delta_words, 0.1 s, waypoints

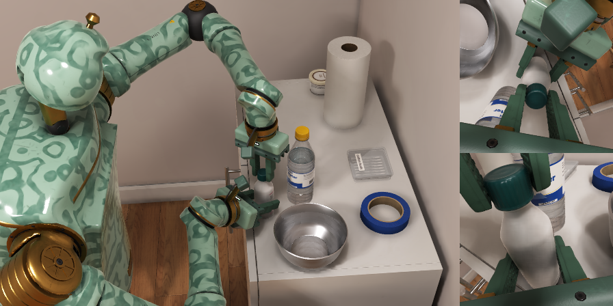R 31 1028 966, 68 41 60, 67 -2 -74, 42. L 25 935 962, 1 100 0, -82 1 57, 26. Camera 1870, -4 67 74, 100 5 0

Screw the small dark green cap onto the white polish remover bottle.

R right 0 tipaway 0 close 6 L right 0 ccw 1 close 26
